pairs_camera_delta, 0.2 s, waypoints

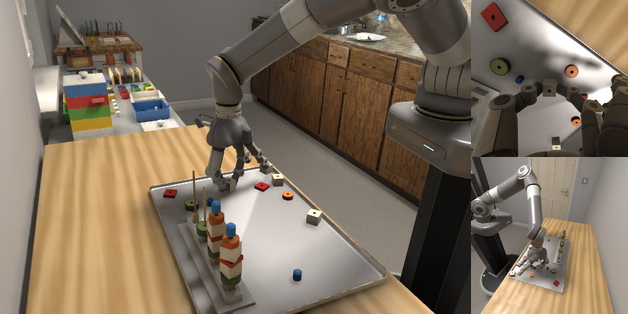R -17 58 960, 0 90 44, 63 -34 70, 22, tips 0 -24 176, 30 116 164, 0 22 177, -30 118 163. Base. Camera 519, 1 -90 -44

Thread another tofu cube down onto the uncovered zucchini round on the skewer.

position x=-3 y=-31 z=-32 rotation rx=+0.0 ry=+2.0 rz=+1.0 grip=-15 thumb thumb_x=+0 thumb_y=+2 thumb_z=-1 index index_x=+0 index_y=-7 index_z=+4 middle middle_x=+0 middle_y=-5 middle_z=-2 ring ring_x=+0 ring_y=-3 ring_z=+2 | base forward=+0 left=+0 turn_left=+0.0
